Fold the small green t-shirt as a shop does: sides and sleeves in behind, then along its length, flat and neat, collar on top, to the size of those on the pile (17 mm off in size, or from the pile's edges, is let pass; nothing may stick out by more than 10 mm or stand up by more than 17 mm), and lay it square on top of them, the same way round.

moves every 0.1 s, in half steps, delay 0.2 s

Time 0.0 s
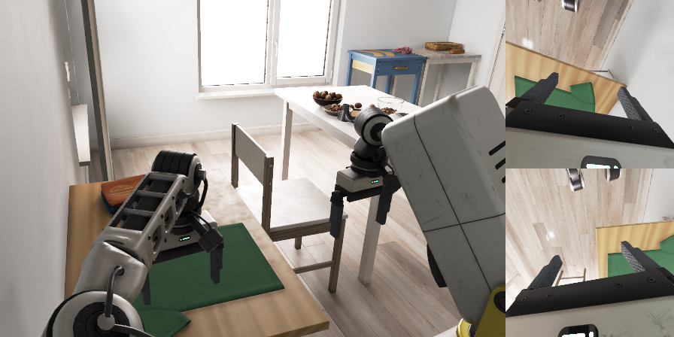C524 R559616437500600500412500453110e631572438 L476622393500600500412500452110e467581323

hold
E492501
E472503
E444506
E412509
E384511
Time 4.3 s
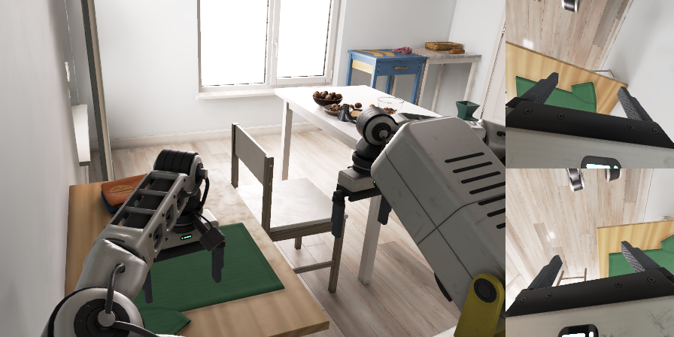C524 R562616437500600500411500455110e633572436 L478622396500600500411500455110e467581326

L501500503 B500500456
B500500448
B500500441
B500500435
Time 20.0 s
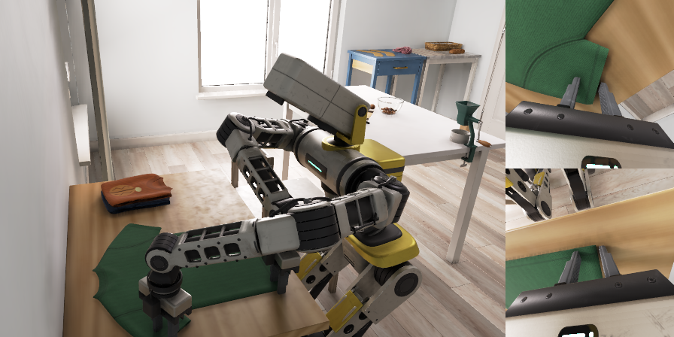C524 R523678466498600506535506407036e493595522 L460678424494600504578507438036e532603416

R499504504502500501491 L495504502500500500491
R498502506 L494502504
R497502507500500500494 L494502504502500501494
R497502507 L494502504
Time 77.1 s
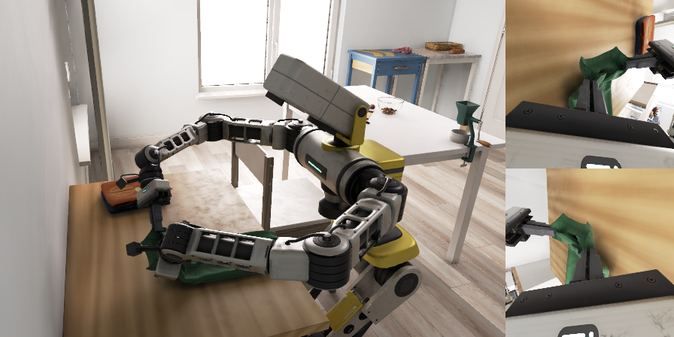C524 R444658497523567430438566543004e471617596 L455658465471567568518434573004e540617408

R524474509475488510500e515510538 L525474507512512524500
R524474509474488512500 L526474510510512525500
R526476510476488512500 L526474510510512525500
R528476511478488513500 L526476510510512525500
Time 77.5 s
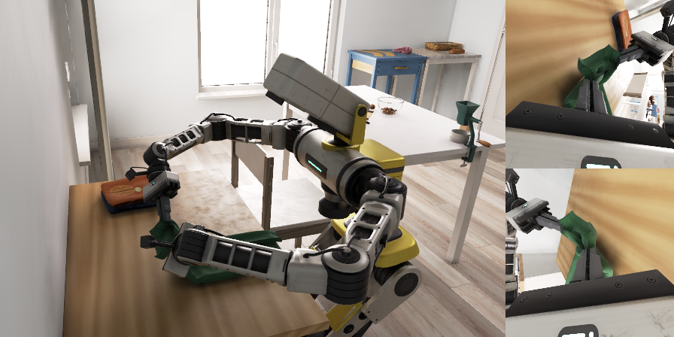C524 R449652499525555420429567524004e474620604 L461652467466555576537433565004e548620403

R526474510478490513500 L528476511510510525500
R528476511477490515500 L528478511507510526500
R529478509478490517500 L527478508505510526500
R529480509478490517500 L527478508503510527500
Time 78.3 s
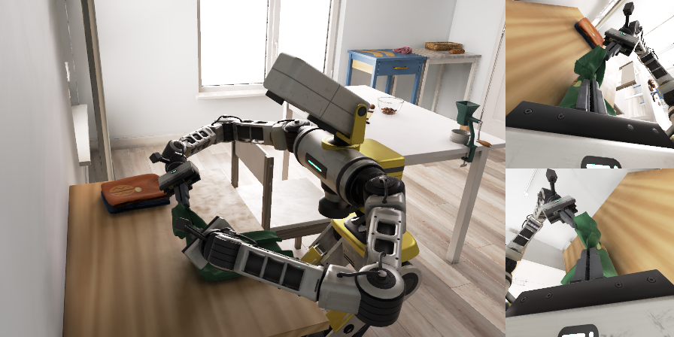C524 R462642503526534410413549493004e482626616 L473643471460534585570451552004e562627399

R526484510483492521500 L526482510498508527500
R525484507485494522500 L525486507496506526500
R525486507485494522500 L525488507496506526500
R524488509485494522500 L522488509496506526500
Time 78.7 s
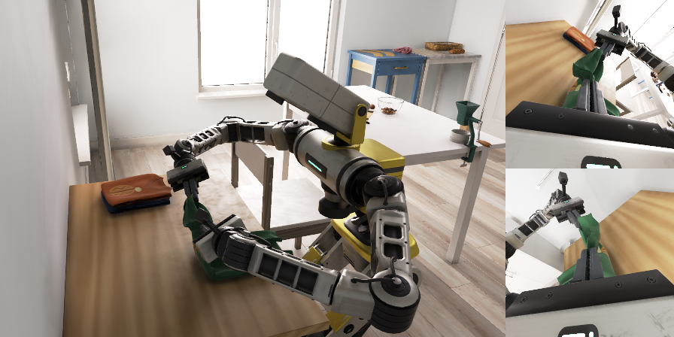C524 R467639505526527407407533484004e486628621 L479639473459527587581467549004e568629398

R522488509487494523500 L521488508494506526500
R521490508489494524500 L521490508493506525500
R519492507490496526500 L519490507492504527500
R517492506490496526500 L517492506490504526500
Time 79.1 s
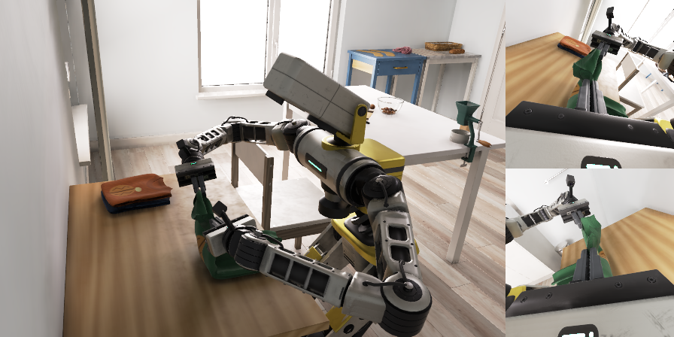C524 R472636507526522406404514477004e489629624 L484636475458522588588486546004e573630397

R515494506493496523500 L515494506490504522500
R507496503497496514500 L507496503494504515500
R502500501498498506500 L502498501498502506500
hold
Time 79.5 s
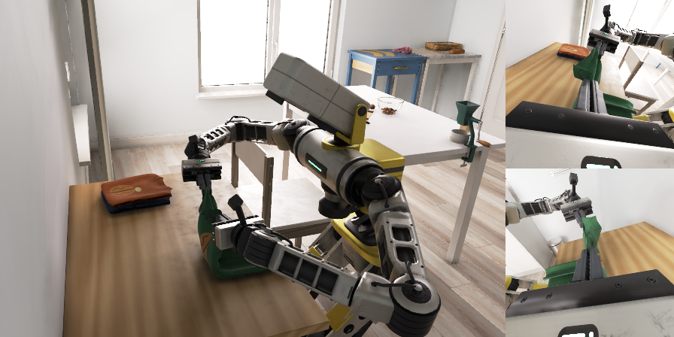C524 R475635508525521405404497474004e491629626 L487635476456521588590503544004e576630397

R500500500
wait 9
R498500499 L498500499 B499500500
R494500498 L496500499 B498500500
R493500497 L493500497 B496500500
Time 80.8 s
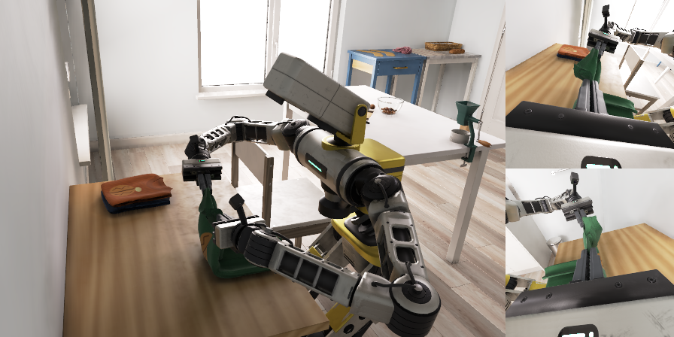C524 R475635508525521405404496474004e491629626 L487635476457521588590503544004e575630397

R493500497 L491500496 B495500500
R491498496 L489500496 B494500500
R487500495 L487500495 B493500500
R485500494 L485500494 B492500500
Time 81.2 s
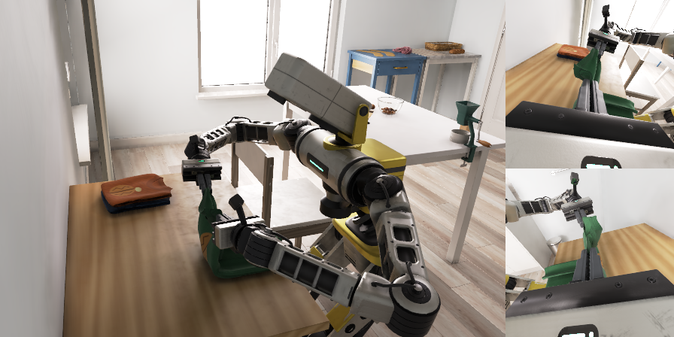C524 R475635508525521405404496474004e492630625 L487635476457521588590503544004e576631398

R483500494 L483500494 B491500500
R479500492 L481500493 B490500500
R479500492 L480500490 B489500500
R478498491e487496489 L478500491e485496501 B488500500
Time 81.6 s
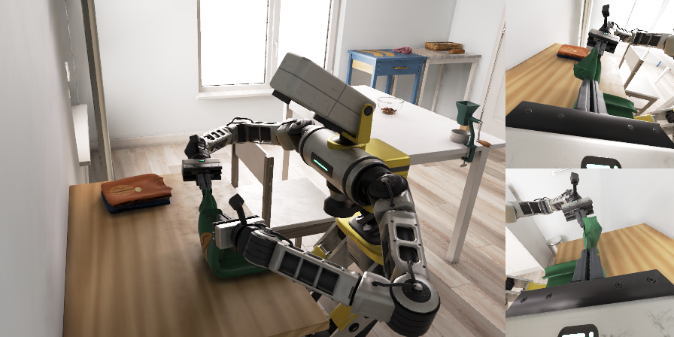C524 R475635508525521405404497474004e494631624 L486635476457521588590503544004e576632400

R476498491 L476500491 B487500500
R474500490 L474498490 B486500500
R474502490 L474500490 B486500500
R472500489 L472500489 B486500500
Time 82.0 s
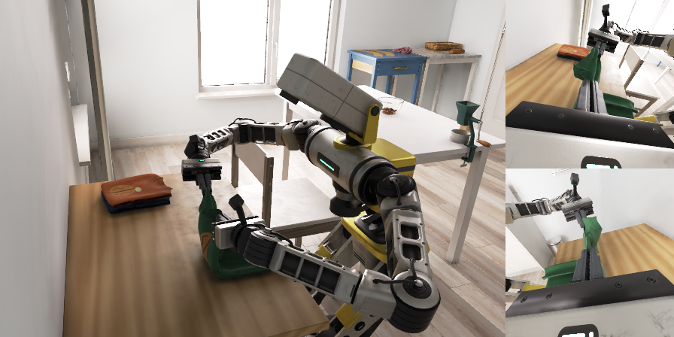C524 R475635508525521405404496474004e496631623 L486635476457521588590503544004e578632403

R470500489 L470500489 B485500500
R470500489 L470500489 B484500500
R470500489 L470500489 B483500500
R470500489 L470500489 B483500500
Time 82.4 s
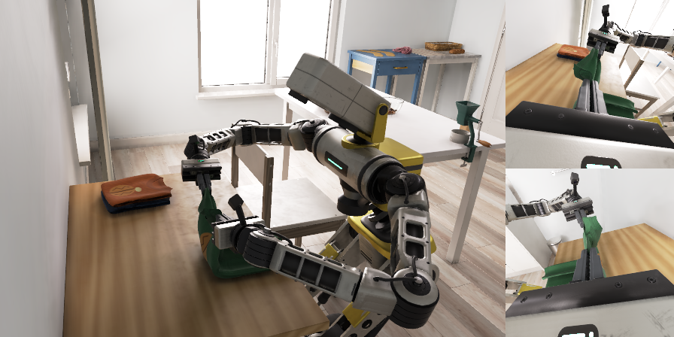C524 R475635508525521405404497474004e499632621 L486635476457521588590503544004e579633407

R470500489 L468500488 B484500500
R468500488 L468500488 B484500500
R468500488 L468500488 B483500500
R470498489 L470500489 B483500500
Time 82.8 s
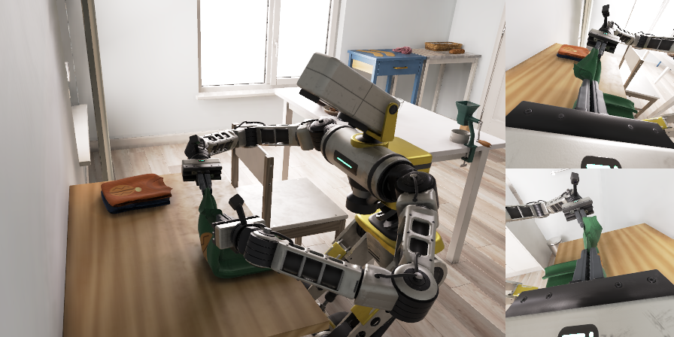C524 R475635508525521405404496474004e503633618 L486635476457521588590503544004e580633411

R470500489 L470500489 B484500500
R468502488 L470500489 B484500500
R470500489 L470500489 B484500500
R472498489 L472498489 B485500500
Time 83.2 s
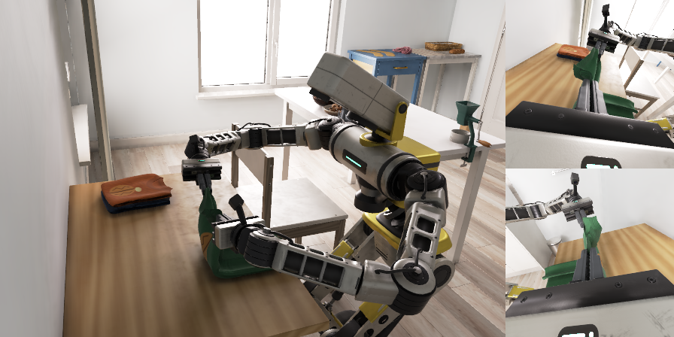C524 R475635508525521405404496474004e507633615 L486635476457521588590503544004e581633416

R474500490 L472500489 B486500500
R474500490 L474500490 B486500500
R476500491 L476500491 B486500500
R476500491 L476498491 B487500500
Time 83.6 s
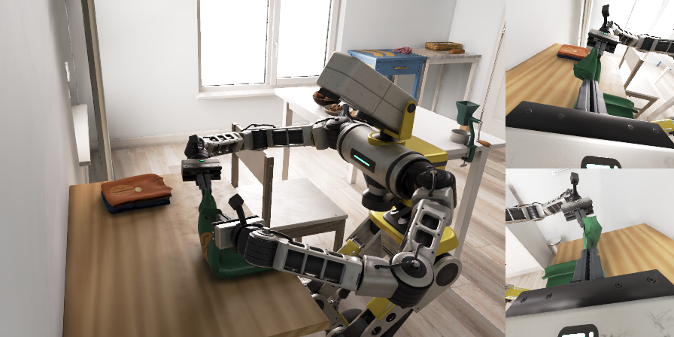C524 R475635508525521405404496474004e511633612 L486635476457521588590503544004e581633422

R478500491 L478500491 B489500500
R479500492 L479500492 B490500500
R484500492 L483500494 B490500500
R485500494 L485500494 B491500500
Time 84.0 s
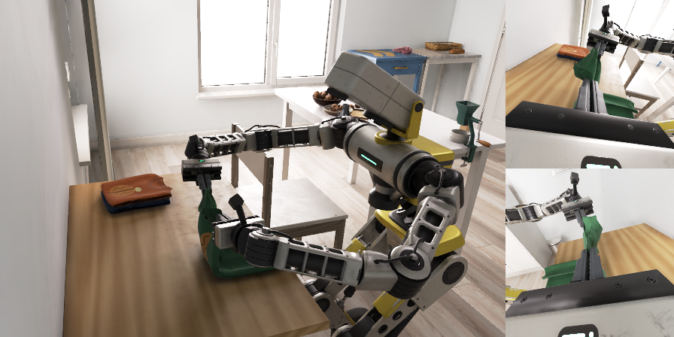C524 R475635508525521405404496474004e514632608 L486635476457521588590503544004e582632426

R485498494 L487500495 B492500500
R487500495 L487500495 B494500500
R491500496 L489500496 B495500500
R493500497 L493500497 B496500500
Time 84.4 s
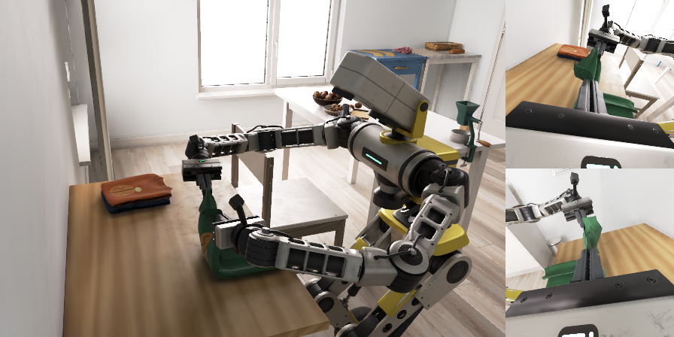C524 R475635508525521405404497474004e516632606 L487635476457521588590503544004e582632430

R494500498 L496500499 B497500500
B498500500
L498500499
L498500499
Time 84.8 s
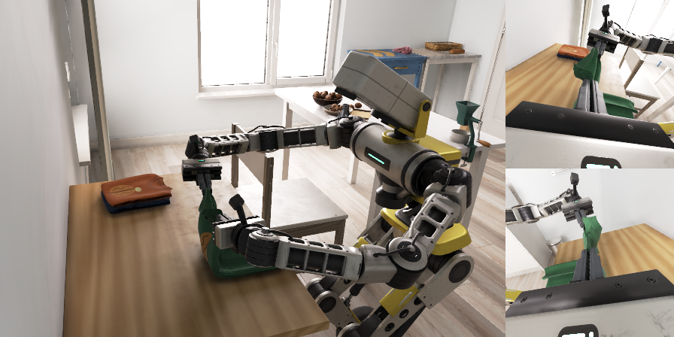C524 R475635508525521405404496474004e517631605 L487635476457521588590503544004e582632431

hold
hold
hold
hold
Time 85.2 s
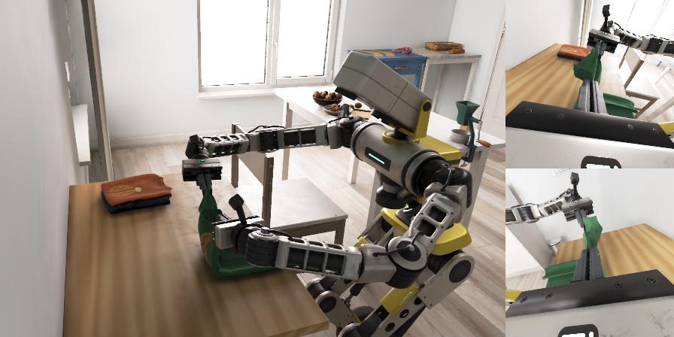C524 R475635508525521405404496474004e517631605 L487635476457521588590503544004e582631431

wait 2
E500496
E500478
E500454
E500438
E500442
hold
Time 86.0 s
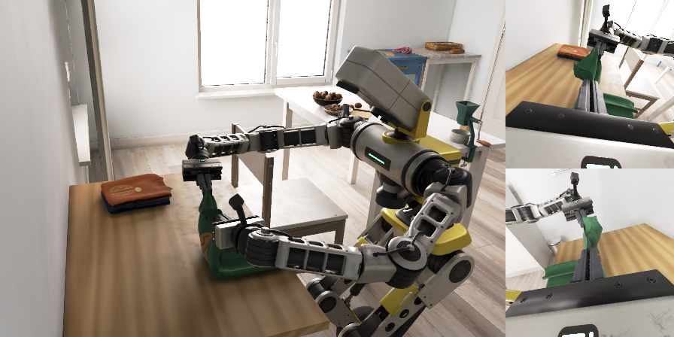C524 R475635508525521405404496474004e517631605 L487635476457521588590503544004e582631431

hold
hold
hold
hold
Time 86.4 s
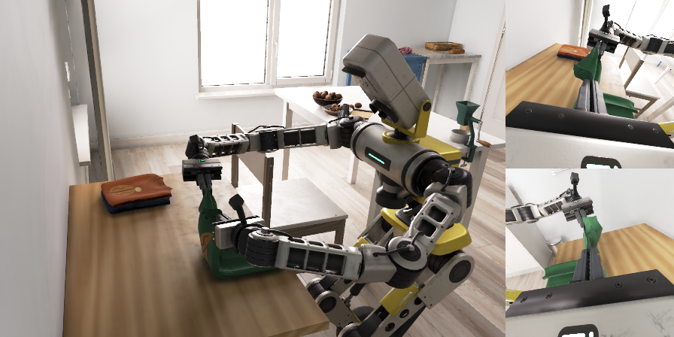C524 R475635508525521405404496474004e517631605 L487635476457521588590503544004e582631431

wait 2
R507502498498498506500 L507504498498502506500
R514506497498496512500 L514506497494504511500
R517508496496496516500 L517508496492504514500
R519510496496496516500 L519508496492506514500
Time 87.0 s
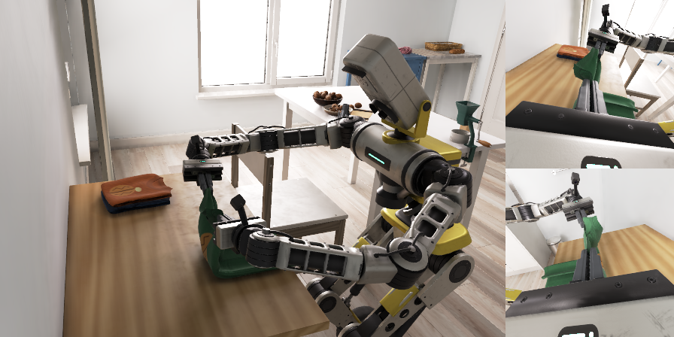C524 R477636508525521406404492473004e518632606 L488636476457521588590508542004e583632430

R521510495497494514500 L523512496493506512500
R523512496497494514500 L525512497493506512500
R523514500499496515500 L524512498491504512500
R523514507499496515500 L522514504491504512500
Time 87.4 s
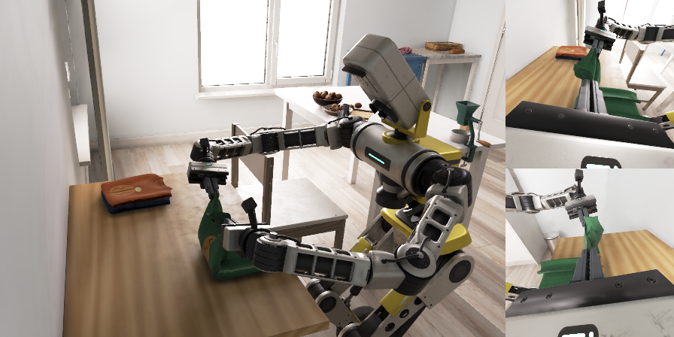C524 R481638507526521406407481469004e519634608 L493638475458521588590519538004e587634428

R522516509499494515500 L523516507491506512500
R522516509499494515500 L525516507491506512500
R524516509498494516500 L525518507491506514500
R526518510497492520500 L524518509489506517500
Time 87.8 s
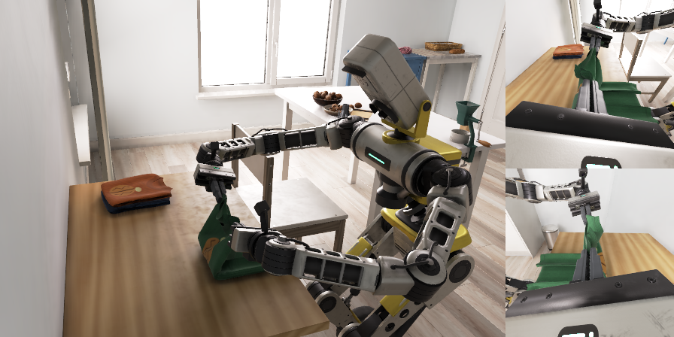C524 R486641508527524407411470466004e520636612 L498641476459524588590529533004e592636426

R526520510498492523500 L526520510488508519500
R526520510497492525500 L528520511488508521500
R526520510497492525500 L529520509486508520500
R528522511497492525500 L528520511486510520500
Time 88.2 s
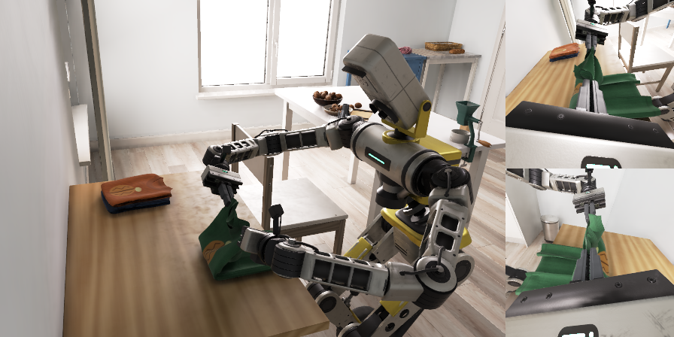C524 R492645511528526408419455462004e522639616 L504646478460526588586545525004e597639424

R528522511497490525500 L526522510486510520500
R528522511497490525500 L526524510486510520500
R527524513497490525500 L528522511486508520500
R526524516497490525500 L527524513484508520500
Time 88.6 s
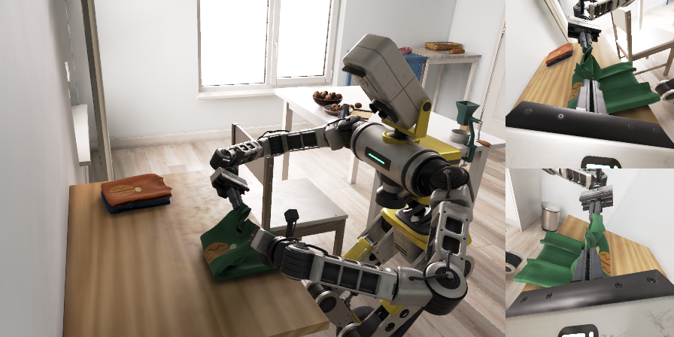C524 R498650513529530409432440458004e525641621 L510650480462529588579560514004e602641423

R525524518499490525500 L527524514484510520500
R524524516500490523500 L527524513484512520500
R524524516500490523500 L525524512485512518500
R524524516499490525500 L525526514485510518500
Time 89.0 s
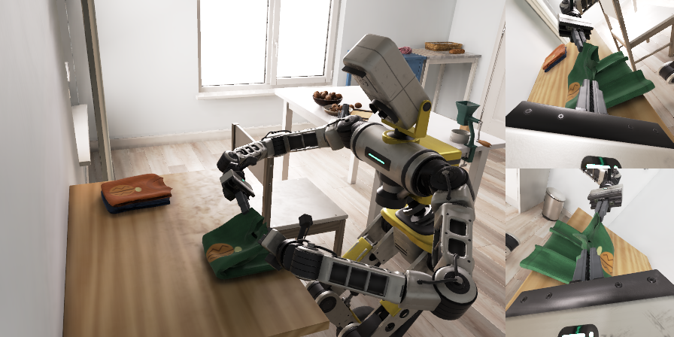C524 R504656517530534411447428455004e528643625 L516656483464534587569572500004e606643421

R523524517499490525500 L525524514484510520500
R522524515500488523500e510496519 L524524511484512520500
R520524514502488524500 L522522510485512518500
R521522512502488524500 L524522511485512518500e513496494
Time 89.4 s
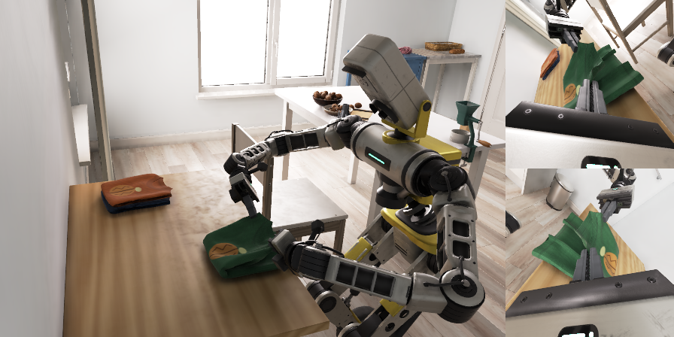C524 R509661520530539413466419452004e530643629 L521661486465540585557581486004e610644421

R520522514502488524500 L522522510483512517500
R518520513500488523500 L518520509485512518500
R512512507499492515500 L511512506489508511500
R504504501500496504500 L504504501
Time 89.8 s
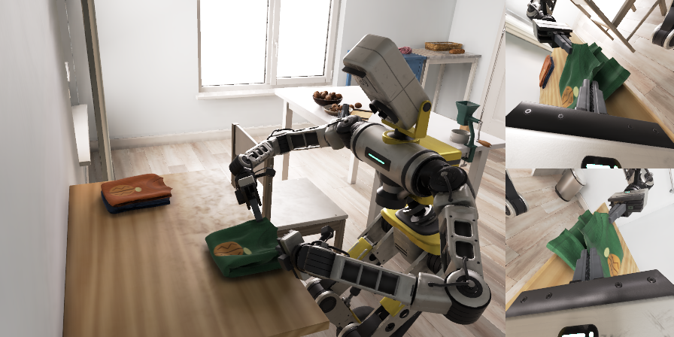C524 R513666523530545416486415449004e532643632 L526666488467545583544585471004e612644420

hold
hold
hold
hold
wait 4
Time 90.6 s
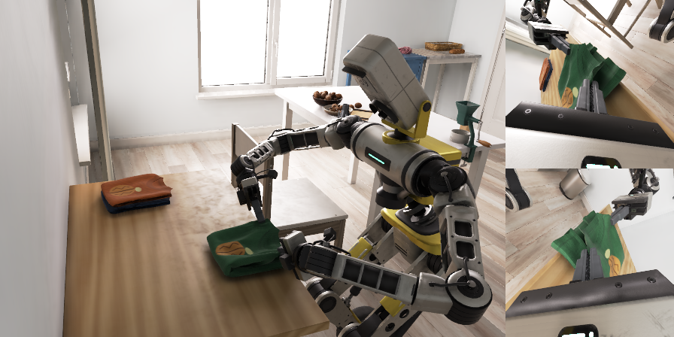C524 R514666523530546416488415449004e532643632 L526666488468546583543585469004e612643420

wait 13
R501504503500498504500 L504504501497504503500
R505508504500494511500 L507508503493506506500
R509510505501492513500 L511510506492508510500
R509510505501492515500 L513510505489510511500
R509512505502490518500 L513510505487510512500
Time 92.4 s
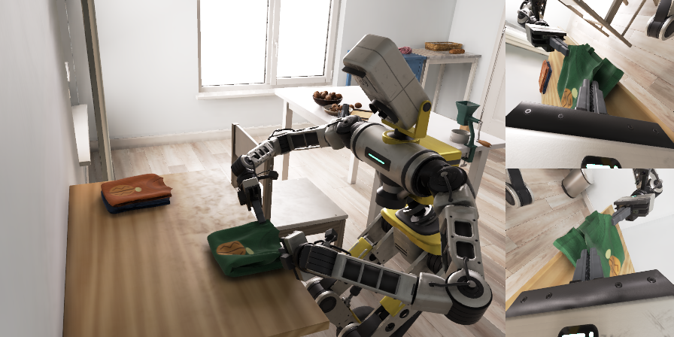C524 R515668524530548418495415448004e533643632 L528668489469548582538585465004e613644420

R511512506502488518500 L512512507487510512500
R511512504502490518500 L512512507487510512500
R509512505501490515500 L513510505489510513500
R507510505501490513500 L511508504490508509500
